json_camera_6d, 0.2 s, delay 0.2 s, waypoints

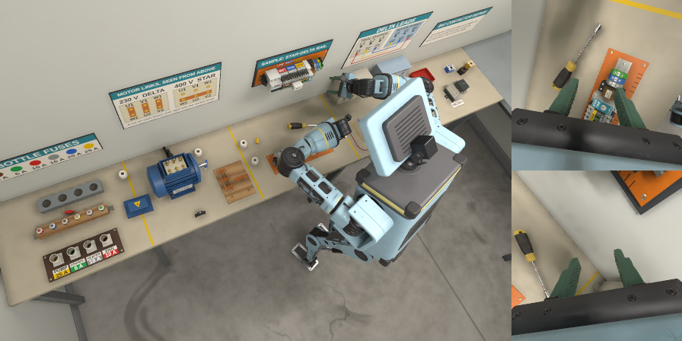R 369 -419 1675, -59 -24 77, 17 -97 -17, 53. L 344 -190 1689, -14 -3 99, 48 88 9, 56. Base. Camera 1560, 14 -39 -91
{"right": {"position": [0.369, -0.419, 1.675], "rotation": [-0.790, -0.035, -0.612, 0.172, -0.971, -0.166], "gripper": 0.053}, "left": {"position": [0.344, -0.190, 1.689], "rotation": [0.869, -0.483, 0.108, 0.475, 0.875, 0.091], "gripper": 0.056}, "base": [0.000, 0.000, 0.000]}

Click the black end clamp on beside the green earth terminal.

{"right": {"position": [0.369, -0.420, 1.674], "rotation": [-0.791, -0.035, -0.611, 0.172, -0.971, -0.167], "gripper": 0.053}, "left": {"position": [0.250, -0.175, 1.623], "rotation": [0.801, -0.599, -0.014, 0.549, 0.725, 0.417], "gripper": 0.059}, "base": [0.000, 0.000, 0.000]}
